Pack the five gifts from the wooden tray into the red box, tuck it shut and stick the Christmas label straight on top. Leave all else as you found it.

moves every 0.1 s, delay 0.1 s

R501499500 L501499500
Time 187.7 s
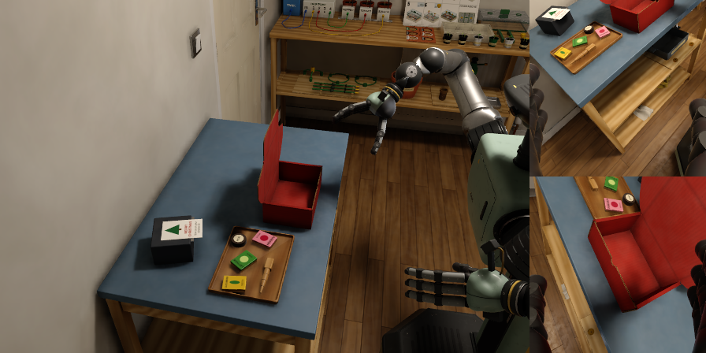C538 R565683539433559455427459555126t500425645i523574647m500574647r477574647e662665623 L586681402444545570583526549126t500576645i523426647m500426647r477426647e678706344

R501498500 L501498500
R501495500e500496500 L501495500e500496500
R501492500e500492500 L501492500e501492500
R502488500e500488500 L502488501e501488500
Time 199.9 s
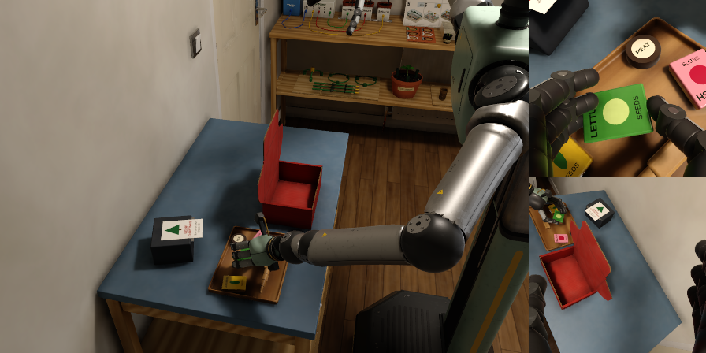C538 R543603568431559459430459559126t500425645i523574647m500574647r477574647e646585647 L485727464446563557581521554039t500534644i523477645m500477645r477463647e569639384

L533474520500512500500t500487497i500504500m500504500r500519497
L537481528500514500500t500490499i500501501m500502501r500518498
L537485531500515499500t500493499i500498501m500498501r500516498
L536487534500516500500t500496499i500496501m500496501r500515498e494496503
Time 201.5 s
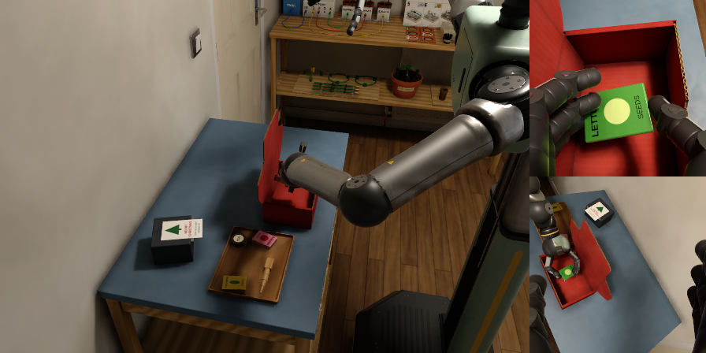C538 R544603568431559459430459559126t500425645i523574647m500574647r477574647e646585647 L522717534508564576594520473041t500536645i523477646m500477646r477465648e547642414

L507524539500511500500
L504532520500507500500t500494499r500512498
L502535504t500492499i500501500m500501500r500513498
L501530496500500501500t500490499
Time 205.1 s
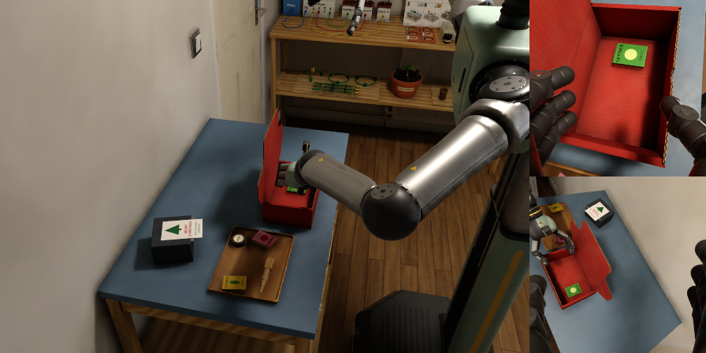C538 R544603568431559459430459559126t500425645i523574647m500574647r477574647e646585647 L521706513490569572598518497076t500548645i523455646m500455647r477454647e556633395

L494487453498483500500e527484470
L489491457498483500500
L483498465497483500500
L475507474497482499500
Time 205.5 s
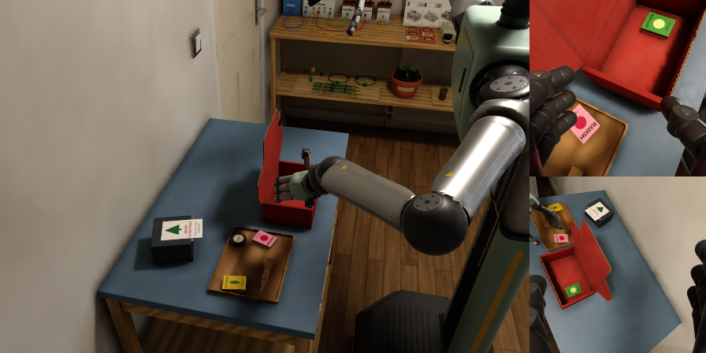C538 R544603568431559459430459559126t500425645i523574647m500574647r477574647e646585647 L517701492472571565596518521076t500548645i523455646m500455647r477454647e568627381

L468516484497482499500
L463521492497483500500
L460525498497483501500
L459528500497483501500
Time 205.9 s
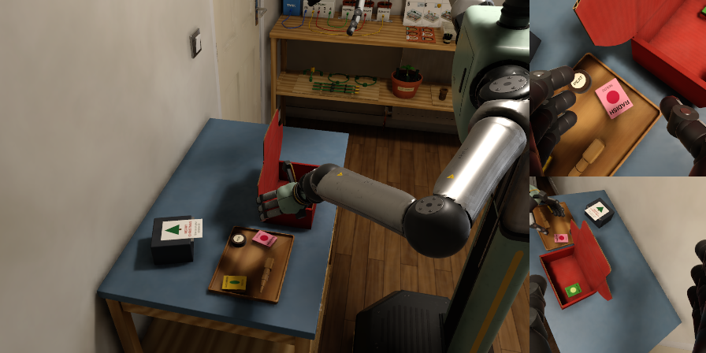C538 R544603568431559459430459559126t500425645i523574647m500574647r477574647e646585647 L504707483458574552588518545076t500548645i523455646m500455647r477454647e567629383

L460527501497483501500e477516529
L462529503497485500500e477516532
L466530507498488500500
L476528510499492501500e488524529
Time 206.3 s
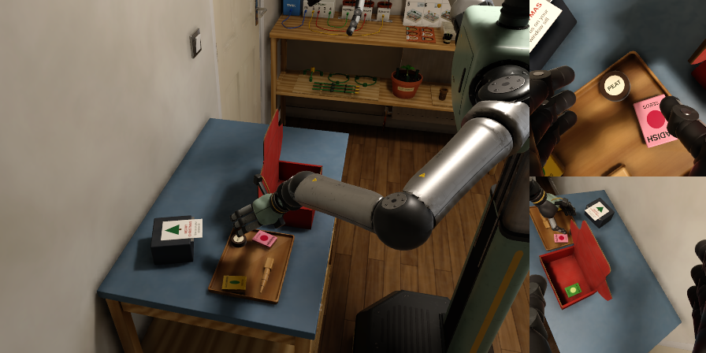C538 R544603568431559459430459559126t500425645i523574647m500574647r477574647e646585647 L485720483447576537574520564076t500548645i523455646m500455647r477454647e557636395

L485522512499496501500e495525522
L494514508e499519514
L500506503
L501500500
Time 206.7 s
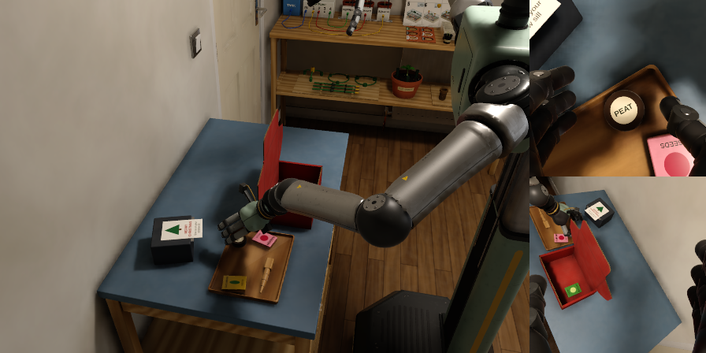C538 R544604568431559459430459559126t500425645i523574647m500574647r477574647e646585647 L477730487445577532569521569076t500548645i523455646m500455647r477454647e554645404

hold
hold
hold
hold
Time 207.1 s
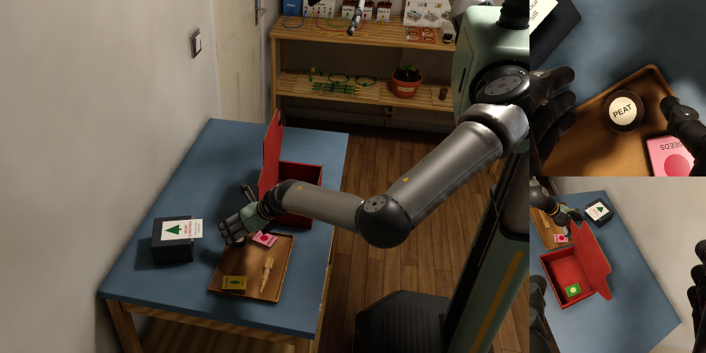C538 R544603568431559459430459559126t500425645i523574647m500574647r477574647e646585647 L477731487444577532569521569076t500548645i523455646m500455647r477454647e554646404

L501499501
hold
hold
hold
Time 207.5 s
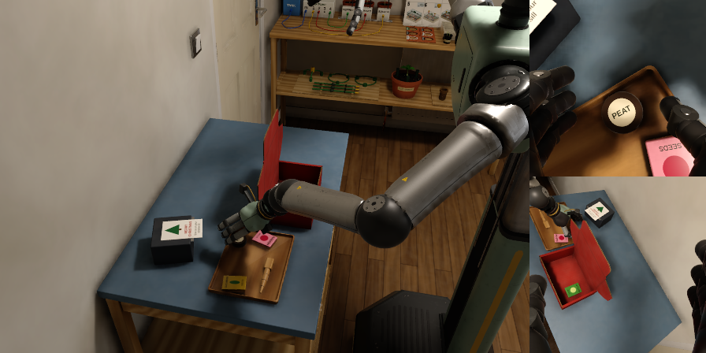C538 R544603568431559459430459559126t500425645i523574647m500574647r477574647e646585647 L477731487444577532569521569076t500548645i523455646m500455647r477454647e554646404

L502501501t500497500i500504500m500504500r500503500
L502504501t500493500i500507500m500507500r500507500e502507503
L502508501t500490500i500510500m500510500r500510500e504511503
L502511500t500489500i500511500m500511500r500511500e503511504
L501511500t500489500i500512500m500512500r500512500e502509504
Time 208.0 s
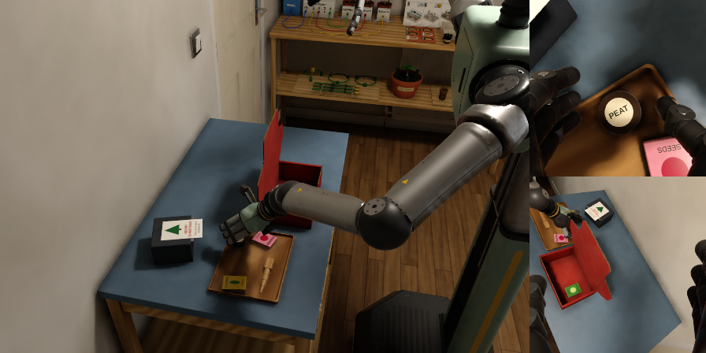C538 R544603568431559459430459559126t500425645i523574647m500574647r477574647e646585647 L477733488444577532569521569065t500543645i523461646m500461647r477460647e555648405

L500510500t500488500i500512500m500512500r500512500e501507505
L501507499t500488500i500511500m500511500r500512500
Lt500493500i500505500m500505500r500505500
Lt500498500i500504500m500504500r500501500
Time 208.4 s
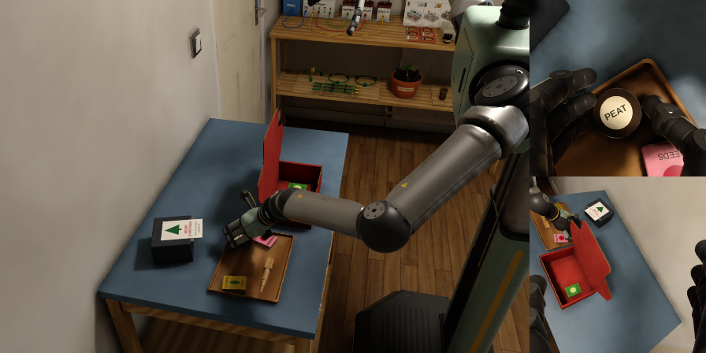C538 R544603568431559459430459559126t500425645i523574647m500574647r477574647e646585647 L477737488444577532569521569038t500530645i523475647m500474647r477474647e556651406

L502499498t500493497i500502499m500503499r500505498
L505492493t500485495i500506498m500507498r500509497
L509483488t500479492i500509497m500510497r500513496
L515472482501501500500t500487496i500504499m500505499r500511497
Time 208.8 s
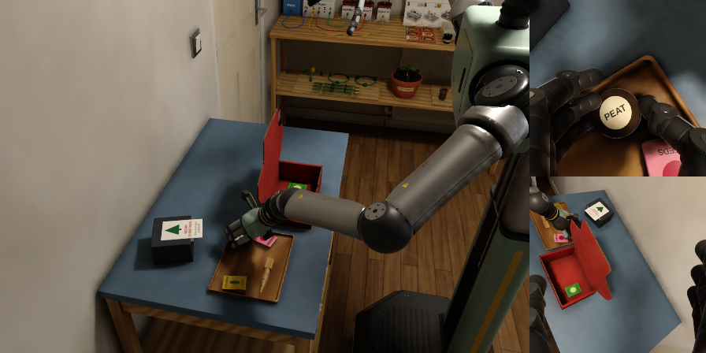C538 R544604568431559459430459559126t500425645i523574647m500574647r477574647e646585647 L478736487444577532569521569030t500526644i523479646m500479646r477474647e556650405

L523467481500504500500i500502500m500507498r500513497
L531471489499510499500m500508498r500514497e511479474
L536478499499516499500t500489497i500501500e509480479
L537484504499518499500t500487496i500503499m500509497r500515496
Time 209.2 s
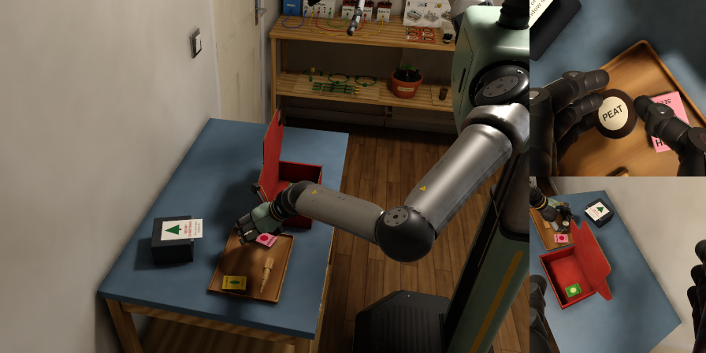C538 R544603568431559459430459559126t500425645i523574647m500574647r477574647e646585647 L487724481447577536574522564026t500523643i523484645m500479646r477475647e562643393

L536486507499518499500
L535487509499519499500t500488497i500501500r500514496
L534488510499519499500t500492498i500499501m500506498r500512497
L529489512499518499500
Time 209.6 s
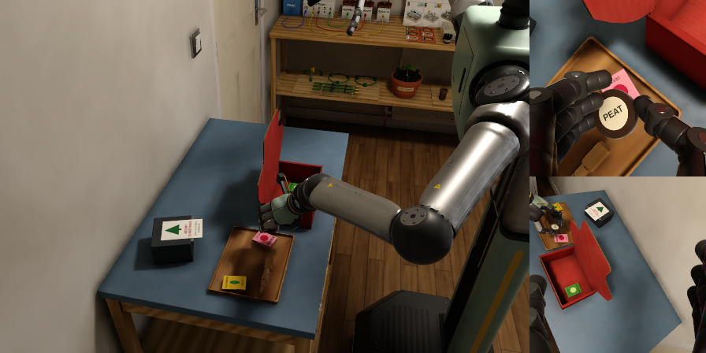C538 R544603568431559459430459559126t500425645i523574647m500574647r477574647e646585647 L504717484459578547589522541025t500523643i523486644m500479646r477475647e566637387

L525490516499518499500t500494499i500498501m500505499r500511498
L521492521499519498500t500496499i500497501m500504499r500509498
L516495525499518498500t500496500m500503499r500508498
L511496529499518499500t500496499i500497500m500502499r500506498
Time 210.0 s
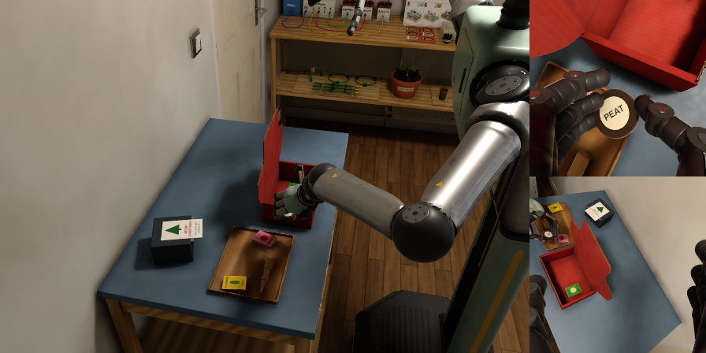C538 R544603568431559459430459559126t500425645i523574647m500574647r477574647e646585647 L515714492474579555597521515026t500524644i523484645m500480646r477476647e564636387

L508498532498518499500t500496499i500498500r500508497e476502528
L504499536498519499500t500496499m500501500r500507498e472501535
L501501539498519499500e472502540
L500504540499518499500t500494498r500508498e474504544
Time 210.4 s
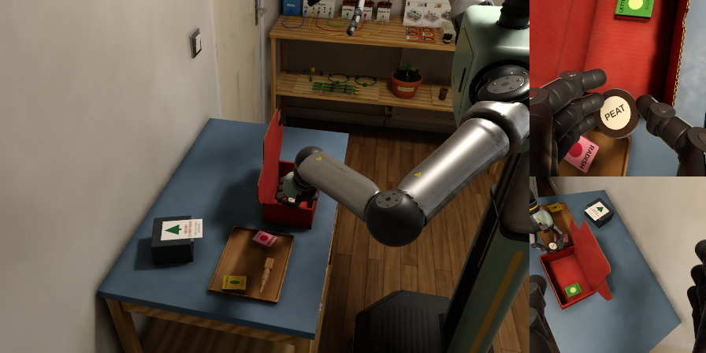C538 R544603568431559459430459559126t500425645i523574647m500574647r477574647e646585647 L518713506491581558597520487028t500525645i523481645m500480646r477476647e554637399

L500508540499517499500m500502499e477504546
L501521537499514500500
L503533531499510500500i500501500
L504539522500506500500t500493498r500509498
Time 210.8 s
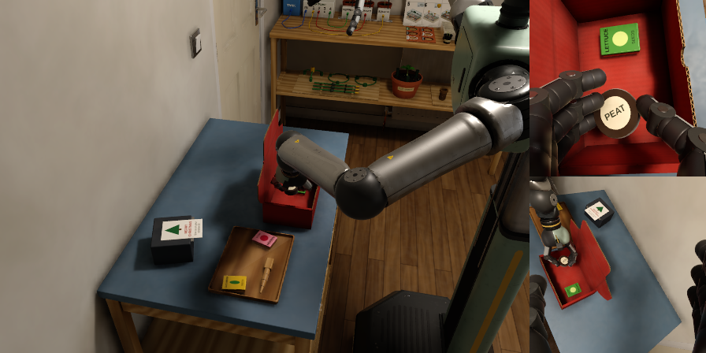C538 R544603568431559459430459559126t500425645i523574647m500574647r477574647e646585647 L518718523507582557591518463028t500525645i523481645m500480646r477476647e544640418

L504538513t500491498i500502500m500504499r500510498
L503531505t500489497i500502499r500511497
L502520502
L501510500t500492498r500510497
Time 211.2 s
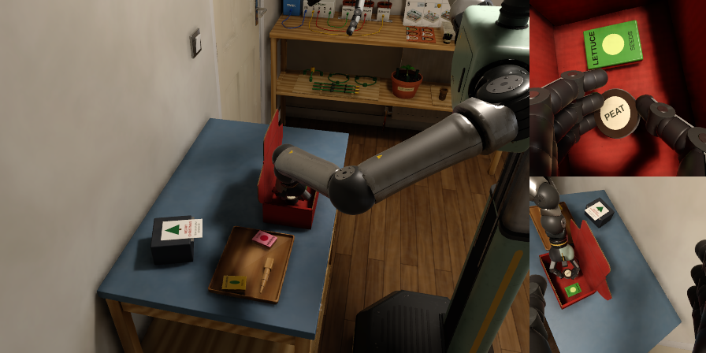C538 R544603568431559459430459559126t500425645i523574647m500574647r477574647e646585647 L519734531510582557589518458027t500525645i523483645m500480646r477476647e544648429

Lt500495499i500498501m500503499r500509498
Lr500508498
Lt500496499
Lm500502499
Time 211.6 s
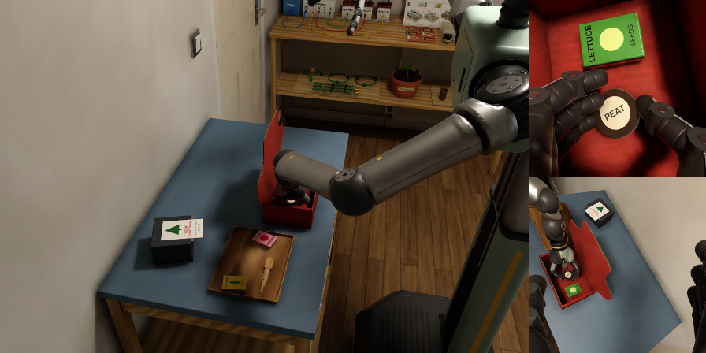C538 R544603568431559459430459559126t500425645i523574647m500574647r477574647e646585647 L519737531510582557589518458027t500525645i523482645m500480646r477476647e545649430

hold
hold
L501499498
Lt500494499
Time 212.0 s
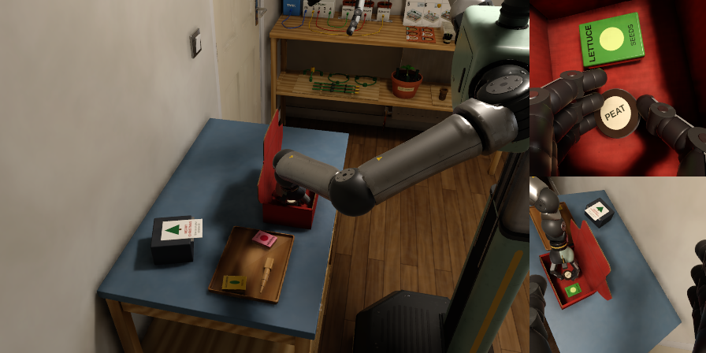C538 R544603568431559459430459559126t500425645i523574647m500574647r477574647e646585647 L519737531510582557589518458028t500526645i523482646m500480646r477476647e545649430

hold
hold
Lt500497499m500501500r500504499
L501498499t500500499m500501500r500501500
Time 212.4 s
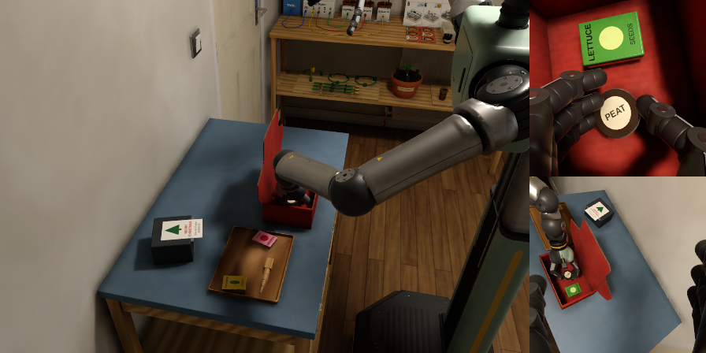C538 R544603568431559459430459559126t500425645i523574647m500574647r477574647e646585647 L519737530510582557589518458028t500526645i523482646m500480646r477476647e545649429

Lt500501500m500499500r500499500
L501497499i500499500
Lt500501500i500498500m500498500r500499500
L501496499t500501500i500497500m500498500r500499500
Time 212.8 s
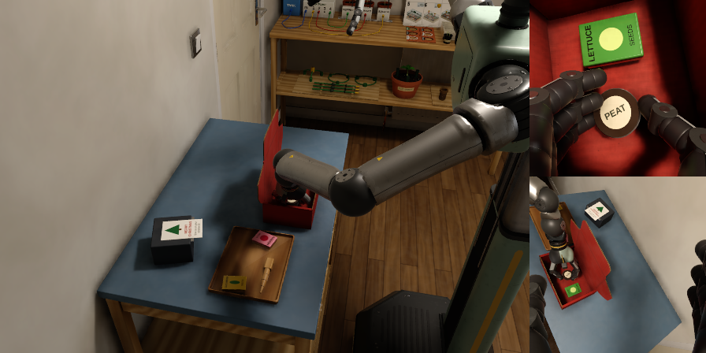C538 R544603568431559459430459559126t500425645i523574647m500574647r477574647e646585647 L519736531510582557589518458031t500527645i523481646m500479646r477474647e545649429

L502487500t500505500i500494500m500494500r500496500e496491499
L503475500t500509499i500488500m500490500r500492499
L505462500t500511500i500486501m500487501r500490500
L506453499500499500500t500511500i500485501m500487501r500489500
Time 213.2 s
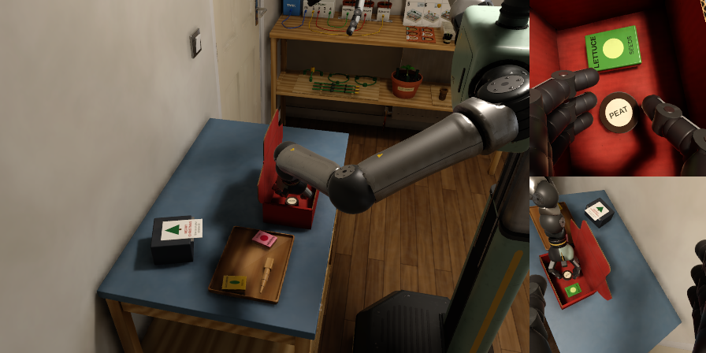C538 R544603568431559459430459559126t500425645i523574647m500574647r477574647e646585647 L520729531510582557589518459044t500533645i523473646m500472646r477468647e543646427

L506451492500496501500m500490500
L504455484502491501500i500494500
L501471475503486501500i500497500e511490464
L498488469504484501500e517497461
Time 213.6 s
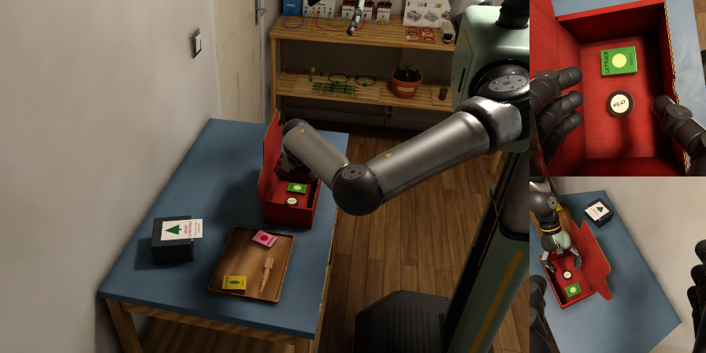C538 R544603568431559459430459559126t500425645i523574647m500574647r477574647e646585647 L521709527502581559592520468063t500541645i523461647m500460646r477460647e544639418

L496499467505482502500e522502460
L496504467505482502500
L496505466504481502500
L495504467504481502500
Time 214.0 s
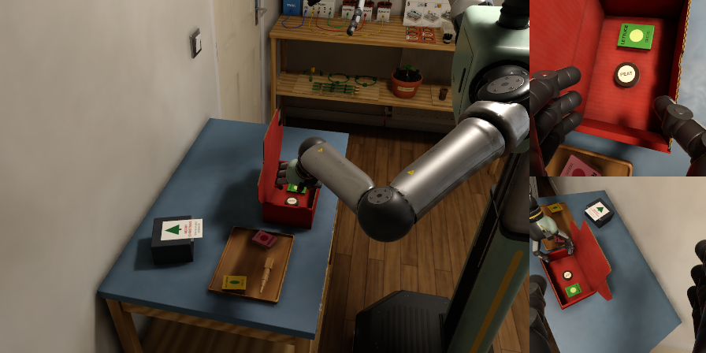C538 R544603568431559459430459559126t500425645i523574647m500574647r477574647e646585647 L519709512484577562597524495065t500542645i523460647m500460646r477459647e553638401

L495504468504482502500
L495505469504482502500
L493506471504481502500
L491507474504482502500
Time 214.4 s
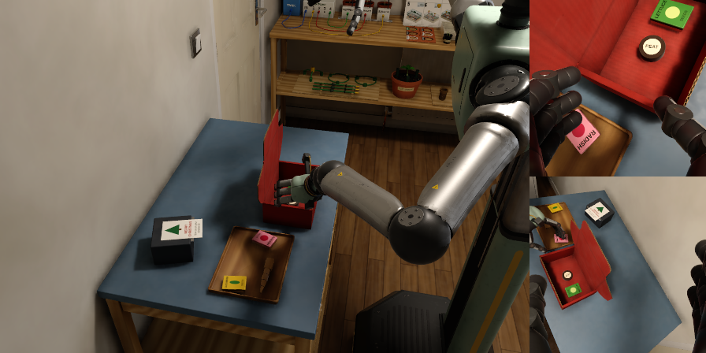C538 R544603568431559459430459559126t500425645i523574647m500574647r477574647e646585647 L517711498465573559594526524065t500542645i523460647m500460646r477459647e565639388

L489508477504482503500
L485509480504481503500
L480511487504481502500e502508501
L475515493504482502500e495513510
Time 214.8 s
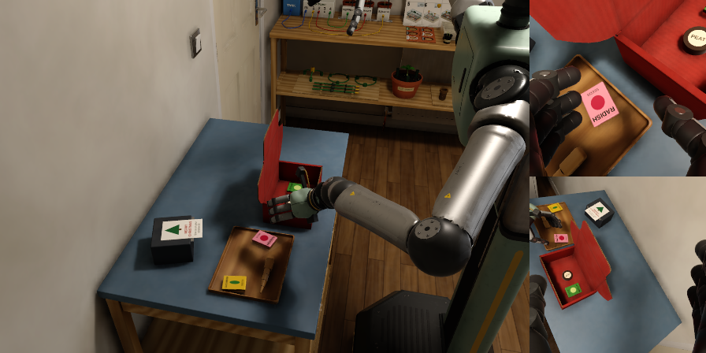C538 R544603568431559459430459559126t500425645i523574647m500574647r477574647e646585647 L510715488447568550582526550065t500542645i523460647m500460646r477459647e572640383

L473523499504485502500
L475531500503488502500
L483530501501492502500
L491523501500497501500
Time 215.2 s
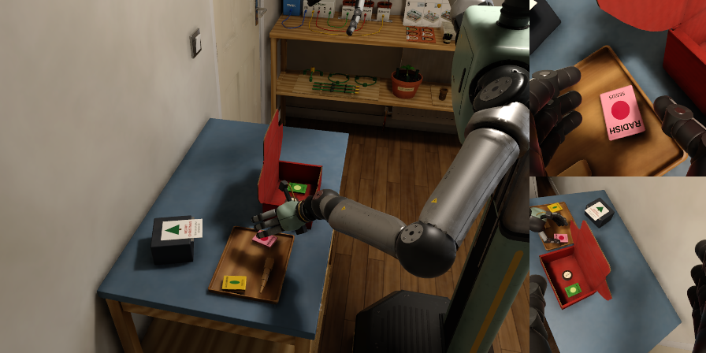C538 R543603568431559459430459559126t500425645i523574647m500574647r477574647e646585647 L498726487436565541569525568065t500542645i523460647m500460646r477459647e569648389

L497512501
hold
hold
hold
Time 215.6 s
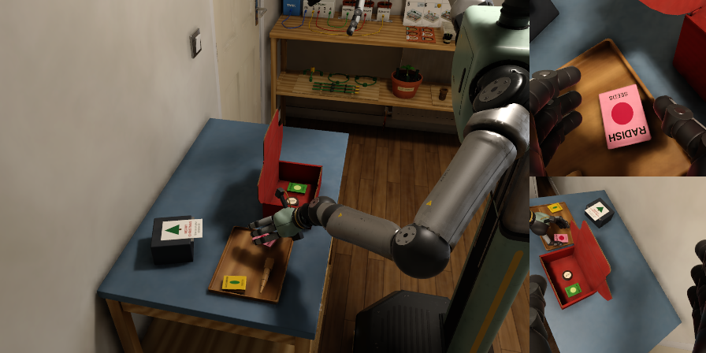C538 R544603568431559459430459559126t500425645i523574647m500574647r477574647e646585647 L496730487435564540568526569065t500542645i523460647m500460646r477459647e569652392

hold
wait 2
L501500501
hold
L501499500
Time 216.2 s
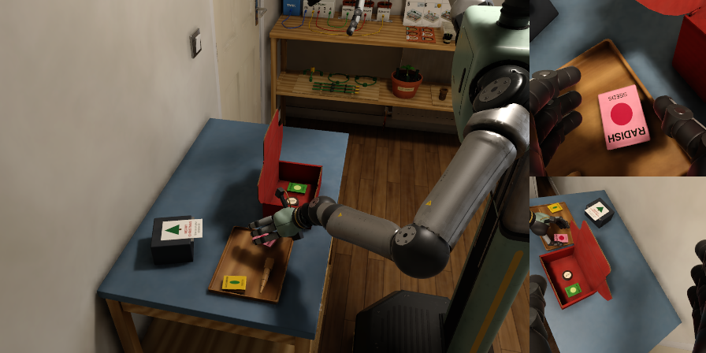C538 R544603568431559459430459559126t500425645i523574647m500574647r477574647e646585647 L496731487435564540568526568065t500542645i523460647m500460646r477459647e569652392

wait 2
L500502499500499500500t500497500i500503500m500504500r500503500
L500505498500498500500t500495500i500505500m500505500r500505500
L501508499i500505500
L501509499t500495500i500505500m500505501r500505500
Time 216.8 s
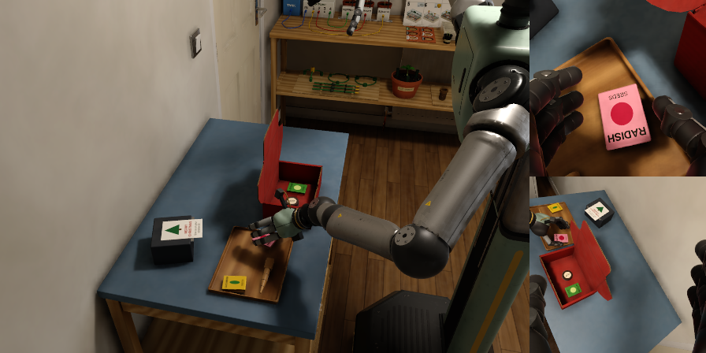C538 R544603568431559459430459559126t500425645i523574647m500574647r477574647e646585647 L496732487435565539567526569060t500540645i523462647m500462646r477461647e569653392

L498506493t500497499i500501499m500501500r500502499
L495502488t500490498i500505499m500505499r500505499e499495497
L496504490t500483497i500509499m500509499r500509499
L498506496t500484497i500509499m500509499r500509499
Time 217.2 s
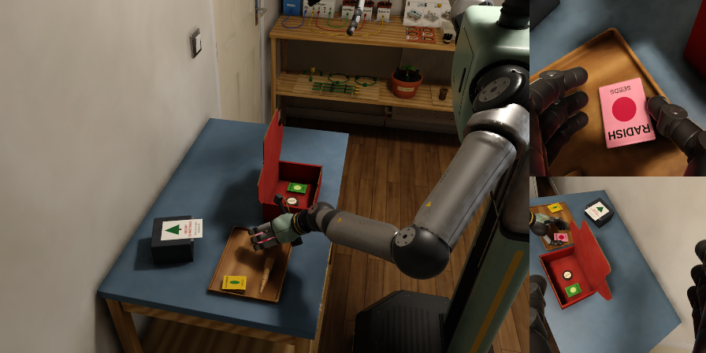C538 R544603568431559459430459559126t500425645i523574647m500574647r477574647e646585647 L495735484434565539567526570051t500535644i523466646m500466646r477466646e569653392

Lt500505501i500498500m500498500r500498500
L501501500t500511502i500495501m500495501
Lt500512502m500494501r500497501
L501499500t500506501
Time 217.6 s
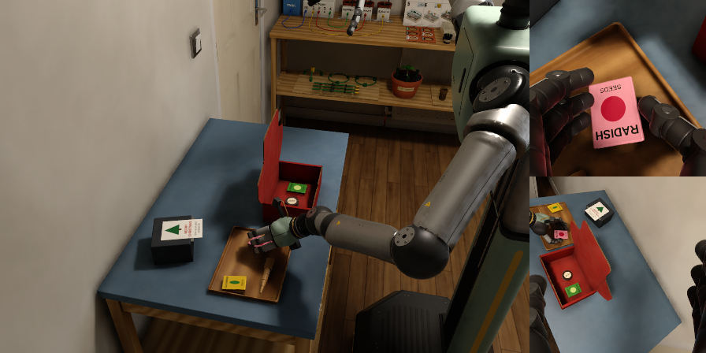C538 R544603568431559459430459559126t500425645i523574647m500574647r477574647e646585647 L494736483434565539567526570043t500530644i523470646m500470646r477468646e569654393

Lt500502500
Li500499500
Lt500497500i500503500m500504500r500504500
L501500500t500493500i500507500m500507500r500508499
L501501500t500490500i500510500m500510500r500510499
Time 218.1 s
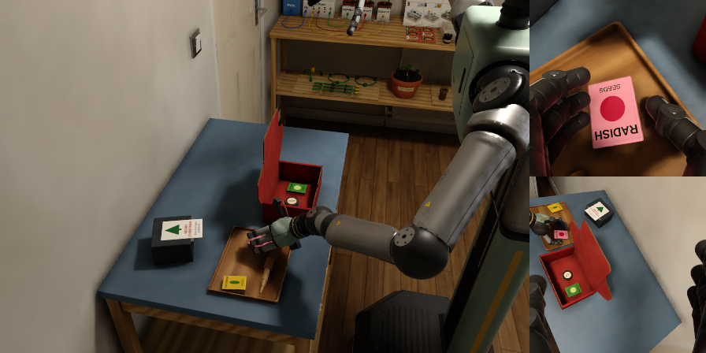C538 R544603568431559459430459559126t500425645i523574647m500574647r477574647e646585647 L494736483434565539567526570048t500534645i523469647m500469647r477468647e569654393

L501501500t500493500i500505500m500505500r500506500
Lt500501500i500505500m500505500r500500501
Lt500494498i500502499m500503499r500504499
L500495498t500485495i500506498m500506498r500509497
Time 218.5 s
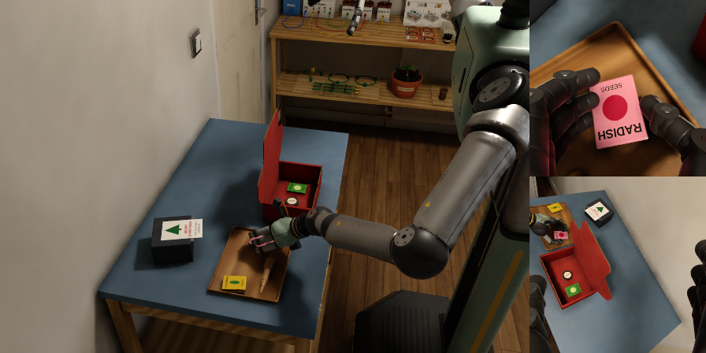C538 R544603568431559459430459559126t500425645i523574647m500574647r477574647e646585647 L494737483434564539567526570035t500529645i523477647m500477647r477472647e569654393

L500485495t500482495i500507498m500507498r500511497
L501471494501501500500t500486496i500505499m500505499
L504460495500503500500t500496499i500499500m500499500r500511497
L511459500500508500500t500496499m500498500r500514496e502475484
